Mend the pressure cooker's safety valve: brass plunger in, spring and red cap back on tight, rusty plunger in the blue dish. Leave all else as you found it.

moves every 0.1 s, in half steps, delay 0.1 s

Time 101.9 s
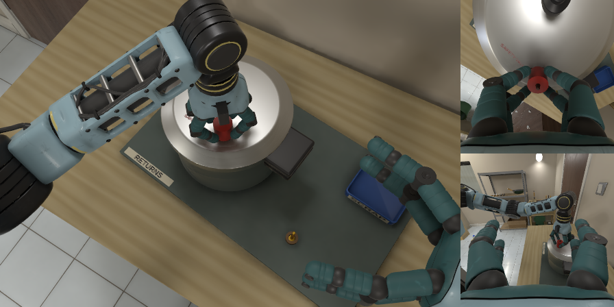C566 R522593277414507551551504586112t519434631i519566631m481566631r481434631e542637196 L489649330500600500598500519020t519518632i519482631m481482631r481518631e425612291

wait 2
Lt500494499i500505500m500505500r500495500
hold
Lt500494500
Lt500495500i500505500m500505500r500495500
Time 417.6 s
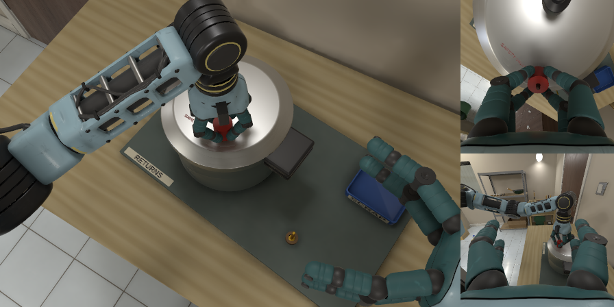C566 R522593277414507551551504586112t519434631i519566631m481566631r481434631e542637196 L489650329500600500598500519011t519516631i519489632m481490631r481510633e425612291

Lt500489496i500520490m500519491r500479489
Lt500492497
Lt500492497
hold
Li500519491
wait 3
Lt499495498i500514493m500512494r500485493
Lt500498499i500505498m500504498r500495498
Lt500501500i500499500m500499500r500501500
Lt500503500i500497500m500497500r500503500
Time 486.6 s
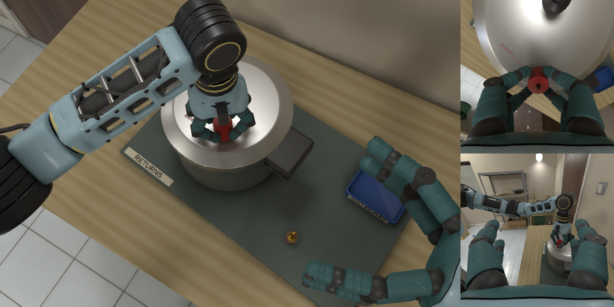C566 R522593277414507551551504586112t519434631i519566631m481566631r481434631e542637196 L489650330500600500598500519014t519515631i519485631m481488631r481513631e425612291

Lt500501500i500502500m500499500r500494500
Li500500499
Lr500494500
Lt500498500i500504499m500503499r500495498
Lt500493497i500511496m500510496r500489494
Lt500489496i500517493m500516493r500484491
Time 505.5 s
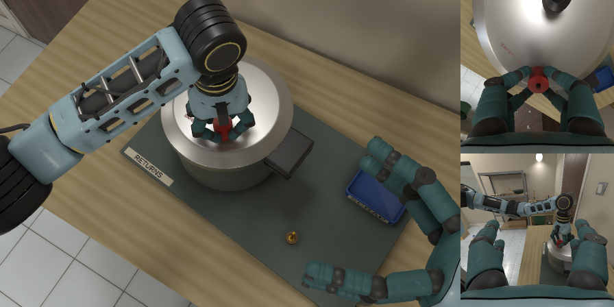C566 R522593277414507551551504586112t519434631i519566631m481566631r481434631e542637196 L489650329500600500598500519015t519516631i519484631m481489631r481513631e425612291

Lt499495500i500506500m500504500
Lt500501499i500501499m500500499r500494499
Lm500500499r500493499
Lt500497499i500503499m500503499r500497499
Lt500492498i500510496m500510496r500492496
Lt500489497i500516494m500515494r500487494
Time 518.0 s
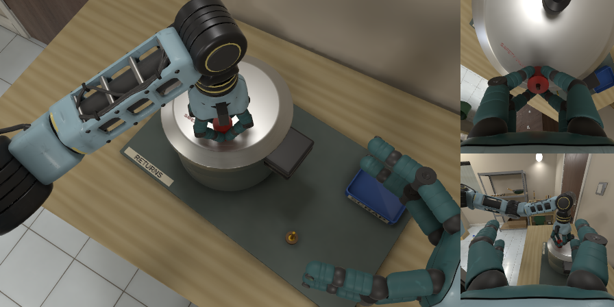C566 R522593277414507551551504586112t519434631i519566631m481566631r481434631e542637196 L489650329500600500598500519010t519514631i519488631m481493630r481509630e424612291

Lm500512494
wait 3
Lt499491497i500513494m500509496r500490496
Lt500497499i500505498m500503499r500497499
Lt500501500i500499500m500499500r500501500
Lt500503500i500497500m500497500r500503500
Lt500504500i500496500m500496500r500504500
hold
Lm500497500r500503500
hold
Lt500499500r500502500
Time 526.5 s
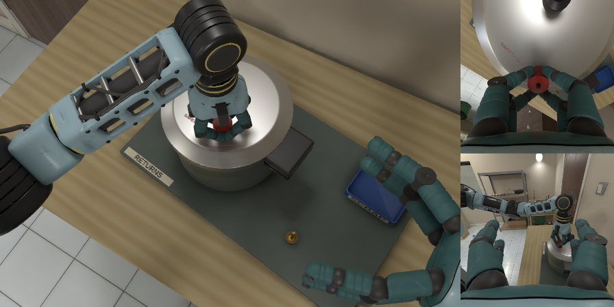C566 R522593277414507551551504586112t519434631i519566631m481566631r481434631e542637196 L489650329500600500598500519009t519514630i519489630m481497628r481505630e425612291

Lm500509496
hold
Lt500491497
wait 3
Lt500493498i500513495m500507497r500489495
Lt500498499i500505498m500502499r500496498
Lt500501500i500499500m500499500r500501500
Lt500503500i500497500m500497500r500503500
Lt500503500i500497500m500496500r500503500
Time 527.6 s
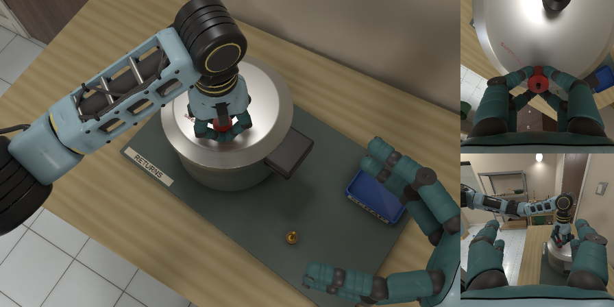C566 R522593277414507551551504586112t519434631i519566631m481566631r481434631e542637196 L489650329500600500598500519014t519517630i519486631m481495629r481507630e425612291

Lm500497500
Lt500502500i500498500r500502500
Lt500501500m500498500r500502500
Lt500497500r500502500
Lr500502500
Lr500502500
Lr500502500
Lt499502501i500505500m500500502r500499501
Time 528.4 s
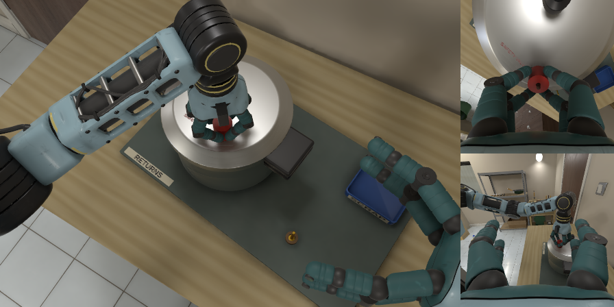C566 R522593277414507551551504586112t519434631i519566631m481566631r481434631e542637196 L489650329500600500598500519015t519517631i519486631m481492630r481509630e425612291

hold
Li500505500m500501502r500498501
Li500499500m500503501r500496501
Li500499499m500504500
Lt500497499i500505498m500503498r500497498
Lt500492497i500513495m500509495r500490494
Lt500489495i500519492m500515491r500484491
Lt500489496i500519492m500516492r500483491
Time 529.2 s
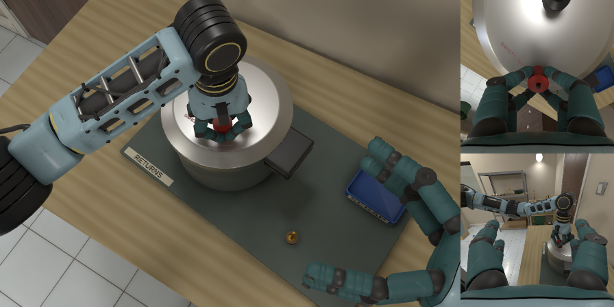C566 R522593277414507551551504586112t519434631i519566631m481566631r481434631e542637196 L489650329500600500598500519011t519516630i519488631m481494630r481507631e425612291

Lt500491497
Lt500491497m500511494r500487493
Lm500510495
Lm500509495
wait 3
Lt500493497i500513494m500507496r500491495
Lt500498499i500505498m500502499r500497499
Lt500501500i500499500m500499500r500501500
Lt500503500i500497500m500497500r500503500
Lt500503500i500497500m500497500r500503500
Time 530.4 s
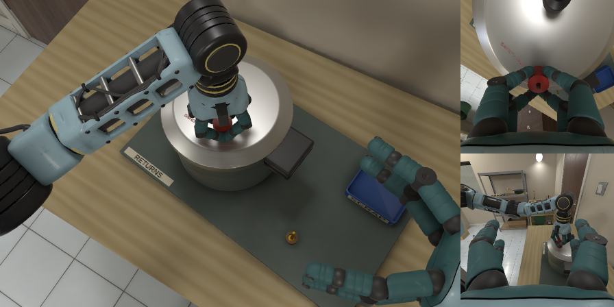C566 R522593277414507551551504586112t519434631i519566631m481566631r481434631e542637196 L489650329500600500598500519015t519517630i519486631m481496629r481506630e425612291

hold
Lm500498500
Lt500498500i500499500m500497500r500503500
Lt500496500r500503500
Lm500499500
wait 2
Lt499502501i500505500m500500502r500500502
Lr500499502
Lm500501502r500498501
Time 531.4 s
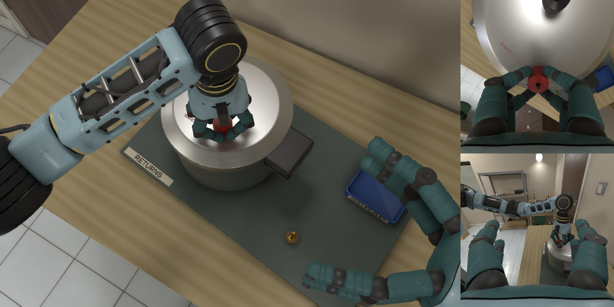C566 R522593277414507551551504586112t519434631i519566631m481566631r481434631e542637196 L489650329500600500598500519015t519517631i519486631m481493630r481509630e425612291

Li500499500m500502501r500496500
Lt500499499i500502499m500499500r500499499
Lt500494498i500509497m500506497r500492497
Lt500490496i500516493m500513493r500486493
Lt500489496i500519491m500516491r500483491
Lm500515492
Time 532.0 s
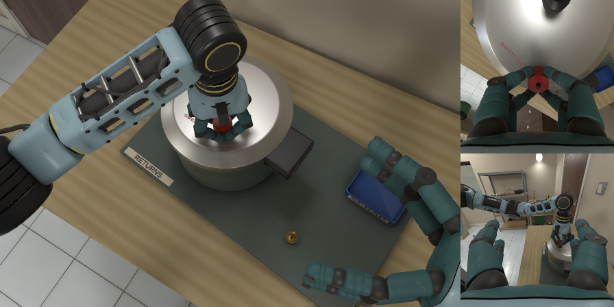C566 R522593277414507551551504586112t519434631i519566631m481566631r481434631e542637196 L489650329500600500598500519011t519515630i519488631m481496629r481506630e425612291

Lm500511495r500487494
Lm500509495r500488494
Li500517492
Lt500490497
Lm500511494
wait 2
Lr500487493
Lt500495498i500509496m500506497r500493496
Lt500500499i500499500m500500499r500499500
Lt500502500i500498500m500498500r500502500
Lt500504500i500496500m500496500r500504500
hold
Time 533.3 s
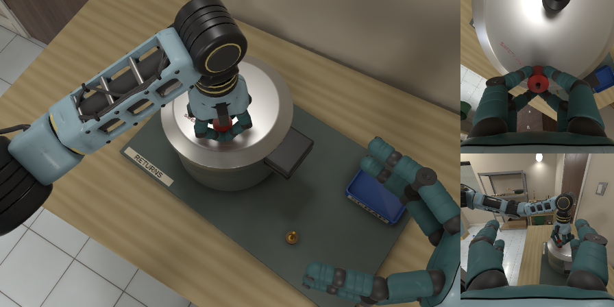C566 R522593277414507551551504586112t519434631i519566631m481566631r481434631e542637196 L489650329500600500598500519017t519518630i519485631m481495629r481506629e425612291

Lm500497500r500504500
Lt500499500m500497500r500504500
Lt500497500
Lt500497500
Lr500502501
Lm500500501r500501501
Lt500498500
Lt499502501i500504501m500499503r500499502
Li500504500m500500502
Li500505500m500502501r500498501
Li500501499m500504500r500496500
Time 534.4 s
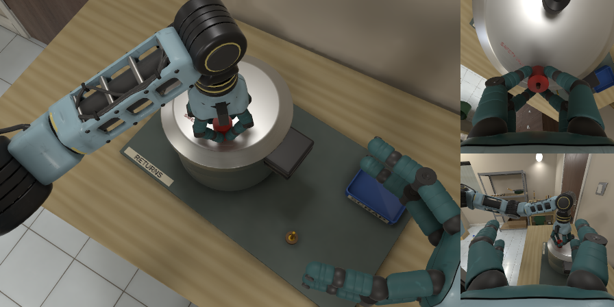C566 R522593277414507551551504586112t519434631i519566631m481566631r481434631e542637196 L489649329500600500598500519016t518518631i519486631m481493631r481509631e425612291

Lt500499500i500502500m500501500r500499500
Lt500494498i500509497m500506497r500492497
Lt500490496i500515494m500513493r500486493
L498500500t500489496i500518492m500516491r500483491
Li500517492
Lt500490497i500518492m500511494
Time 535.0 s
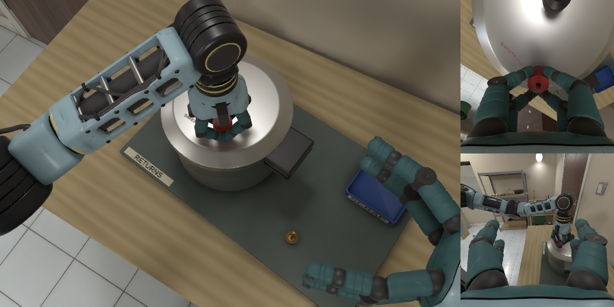C566 R522593277414507551551504586112t519434631i519566631m481566631r481434631e542637196 L489650329500600500598500519010t519515630i519488631m481498629r481504629e425612291

Lr500488494
Li500517492m500512494r500487493
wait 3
Lt500493497i500513494m500509495r500490495
Lt500498499i500504498m500503498r500496498
Lt500501500i500499500m500499500r500501500
Lt500503500i500497500m500497500r500503500
Lt500504500i500496500m500496500r500504500
Li500497500
Lm500497500r500504500
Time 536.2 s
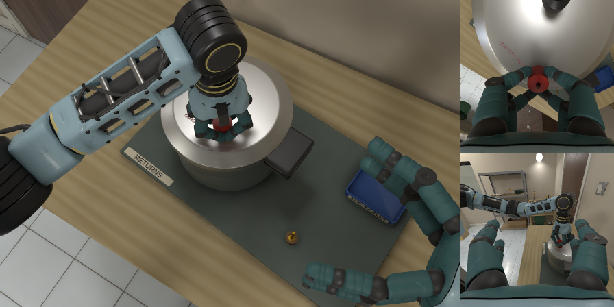C566 R522593277414507551551504586112t519434631i519566631m481566631r481434631e542637196 L489650329500600500598500519020t519519630i519484631m481494629r481507629e425612291

Lt500498500m500497500r500504500
Lt500496500
hold
Lr500501501
hold
Lt499502501i500505500m500499503r500500502
Lm500500502r500499501
Li500505500m500501502r500498501
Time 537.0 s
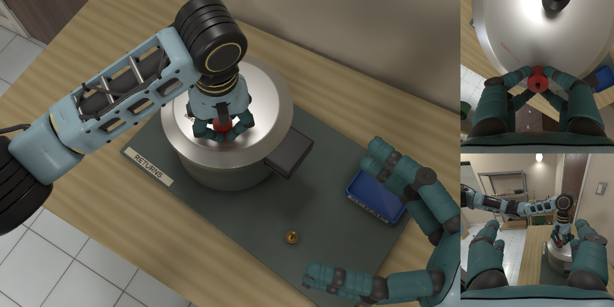C566 R522593277414507551551504586112t519434631i519566631m481566631r481434631e542637196 L489649329500600500598500519016t518518631i519486631m481492631r481510631e425612291

Li500500499m500503501r500496501
Li500499500
Lt500499500i500502500m500501500
Lt500495498i500509497m500507496r500493496
Lt500490497i500516494m500513493r500487493
Lt500488495i500519491m500517490r500483490
Lm500515492
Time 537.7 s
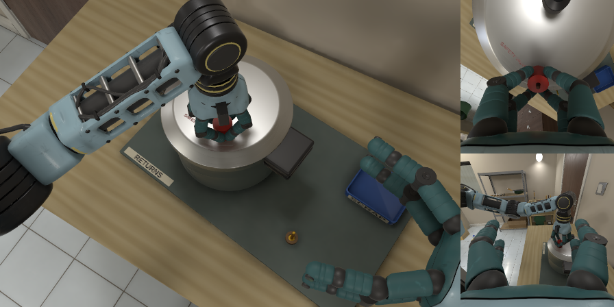C566 R522593277414507551551504586112t519434631i519566631m481566631r481434631e542637196 L489650329500600500598500519011t518515630i519488631m481497630r481506630e425612291

Lt500489496i500518492m500512494r500487493
Lr500488494
hold
Lm500513493r500487493
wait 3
Lt500495498i500509496m500507496r500493496
Lt500499500i500499500m500500499r500499500
Lt500502500i500498500m500498500r500502500
Lt500504500i500496500m500496500r500504500
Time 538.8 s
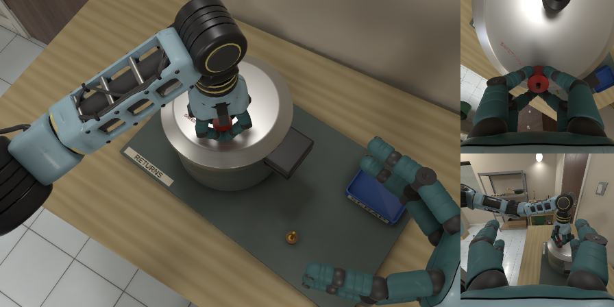C566 R522593277414507551551504586112t519434631i519566631m481566631r481434631e542637196 L489650329500600500598500519014t519516631i519486631m481497629r481505630e425612291

Lt500504500m500496500r500504500
Lr500504500
Lt500499500m500496500r500504500
Lt500496500
hold
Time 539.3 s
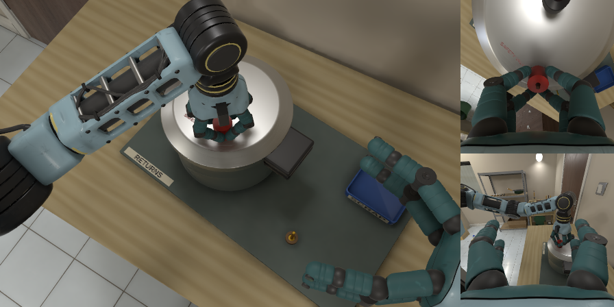C566 R522593277414507551551504586112t519434631i519566631m481566631r481434631e542637196 L489650329500600500598500519018t519518630i519483631m481493629r481509629e425612291

Lm500499501
Lm500500501r500501501
hold
Lt500501500i500505500m500501502r500499502
Lm500502501r500498501
Lm500503501r500497501
Li500499500r500496500
Li500499500r500495500
Lt500498499i500506498m500504498r500495498
Lt500493498i500513495m500511494r500489494
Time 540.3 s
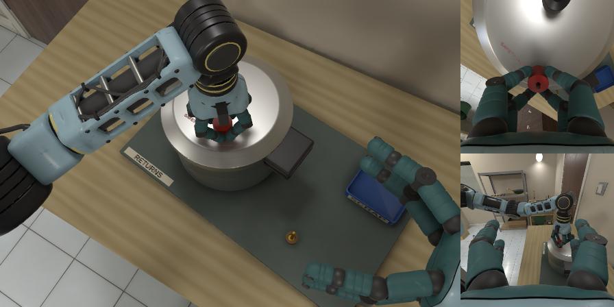C566 R522593277414507551551504586112t519434631i519566631m481566631r481434631e542637196 L489649329500600500598500519014t519517630i519486631m481494631r481508632e425612291

Lt500489496i500519491m500517490r500483490
Li500518492m500517491
Lt499490496i500518492m500513493r500486493
Lt499491497m500513493
Li500517493
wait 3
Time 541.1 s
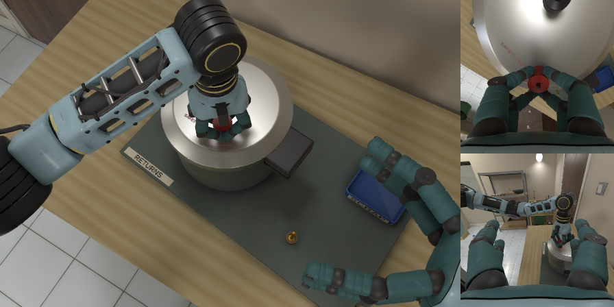C566 R522593277414507551551504586112t519434631i519566631m481566631r481434631e542637196 L489650329500600500598500519012t519516630i519487631m481498629r481505630e425612291

Lt500493498i500513495m500510495r500490495
Lt500498499i500504498m500503498r500496498
Lt500501500i500499500m500499500r500501500
Lt500503500i500497500m500497500r500503500
Lt500504500i500497500m500496500r500504500
hold
Li500498500m500497500r500504500
Lt500497500m500497500r500504500
Lt500496499
